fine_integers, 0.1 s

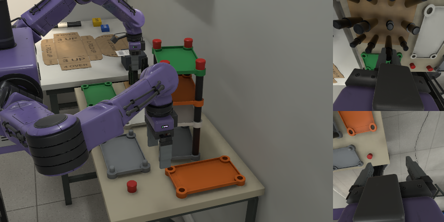R 400 -300 221, 0 0 -100, 0 -100 0, 94. L 534 453 149, 0 0 -100, -19 -98 0, 17. Base. Camera 137 -1114 821, 29 83 -49, 95 -32 1
40049,-30023,22060,-31414,1,3,9400,53361,45332,14886,31250,-2990,16,1674,0,0,0

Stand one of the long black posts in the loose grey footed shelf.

40051,-30022,22061,-31414,2,1,9400,53374,45333,17571,31252,-2985,23,0,-1,0,2
